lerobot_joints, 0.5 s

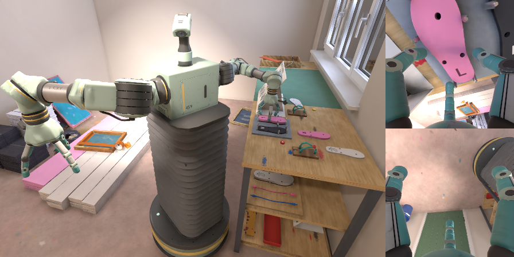R joints 111 21 72 112 32 111 -83, 165 -587 278, 0 0 -100, 0 100 0, 142, tips 0 -82 147, 71 41 147, -71 41 147. L joints 103 130 -111 125 -136 104 -83, 113 559 47, 0 0 -100, 67 -74 0, 85, tips 0 50 147, 44 -25 147, -43 -25 147. Torso joints 323. Base. Camera 849 -545 709, -70 49 -52, 58 81 -3
{"right_j1.pos": 111.4, "right_j2.pos": 21.3, "right_j3.pos": 72.1, "right_j4.pos": 111.6, "right_j5.pos": 31.6, "right_j6.pos": 111.5, "right_j7.pos": -82.5, "right_grip.pos": 100, "right_thumb_x.pos": 0.0, "right_thumb_y.pos": -81.8, "right_thumb_z.pos": 146.7, "right_index_x.pos": 70.7, "right_index_y.pos": 40.8, "right_index_z.pos": 146.7, "right_middle_x.pos": -70.7, "right_middle_y.pos": 40.8, "right_middle_z.pos": 146.7, "left_j1.pos": 103.5, "left_j2.pos": 129.7, "left_j3.pos": -110.9, "left_j4.pos": 125.0, "left_j5.pos": -136.0, "left_j6.pos": 104.5, "left_j7.pos": -83.2, "left_grip.pos": 60, "left_thumb_x.pos": 0.0, "left_thumb_y.pos": 50.4, "left_thumb_z.pos": 146.7, "left_index_x.pos": 43.7, "left_index_y.pos": -25.2, "left_index_z.pos": 146.5, "left_middle_x.pos": -43.3, "left_middle_y.pos": -25.2, "left_middle_z.pos": 146.9, "t1.pos": 323.2, "forward.pos": 0.0, "left.pos": 0.0, "turn_left.pos": 0.0}

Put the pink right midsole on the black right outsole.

{"right_j1.pos": 111.4, "right_j2.pos": 21.2, "right_j3.pos": 72.0, "right_j4.pos": 111.5, "right_j5.pos": 31.5, "right_j6.pos": 111.6, "right_j7.pos": -82.4, "right_grip.pos": 100, "right_thumb_x.pos": 0.0, "right_thumb_y.pos": -81.8, "right_thumb_z.pos": 146.7, "right_index_x.pos": 70.7, "right_index_y.pos": 40.8, "right_index_z.pos": 146.8, "right_middle_x.pos": -70.7, "right_middle_y.pos": 40.8, "right_middle_z.pos": 146.8, "left_j1.pos": 100.7, "left_j2.pos": 116.6, "left_j3.pos": -100.4, "left_j4.pos": 117.3, "left_j5.pos": -131.1, "left_j6.pos": 111.5, "left_j7.pos": -90.2, "left_grip.pos": 64, "left_thumb_x.pos": 0.0, "left_thumb_y.pos": 53.6, "left_thumb_z.pos": 146.6, "left_index_x.pos": 47.2, "left_index_y.pos": -26.9, "left_index_z.pos": 146.5, "left_middle_x.pos": -46.7, "left_middle_y.pos": -26.8, "left_middle_z.pos": 146.9, "t1.pos": 322.5, "forward.pos": -0.1, "left.pos": 0.1, "turn_left.pos": 0.0}
